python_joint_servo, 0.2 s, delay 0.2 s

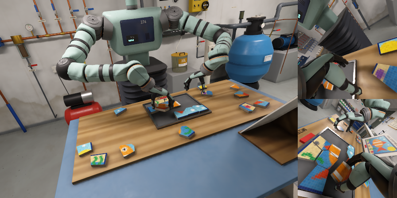R joints 56 41 -64 101 82 -59 11, 442 -27 65, -1 -1 -100, 32 95 -1, 58, tips 13 3 104, 18 72 105, 4 75 105. L joints 49 54 -55 97 137 -106 -63, 375 193 67, 1 0 -100, 79 61 0, 72, tips 13 3 105, 18 -81 106, 3 -81 105. Torso joints 280. Base. Camera 999 -242 434, -85 24 -48, 33 94 -10
right.servo_j([0.985, 0.714, -1.120, 1.765, 1.433, -1.038, 0.198])
right.gripper.move(0.058)
right.move_thumb(0.013, 0.003, 0.104)
right.move_index(0.018, 0.072, 0.105)
right.move_middle(0.004, 0.075, 0.105)
left.servo_j([0.860, 0.935, -0.957, 1.690, 2.392, -1.850, -1.107])
left.gripper.move(0.072)
left.move_thumb(0.013, 0.003, 0.105)
left.move_index(0.018, -0.081, 0.106)
left.move_middle(0.003, -0.081, 0.105)
torso.move(0.280)
base.move(0.000, 0.000, 0.000)

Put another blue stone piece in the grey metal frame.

right.servo_j([1.092, 0.455, -1.153, 1.430, 1.754, -1.103, -0.336])
right.gripper.move(0.043)
right.move_thumb(0.013, 0.008, 0.105)
right.move_index(0.017, 0.068, 0.105)
right.move_middle(0.004, 0.072, 0.105)
left.servo_j([0.674, 1.111, -0.840, 1.692, 2.367, -1.695, -1.168])
left.move_index(0.018, -0.081, 0.105)
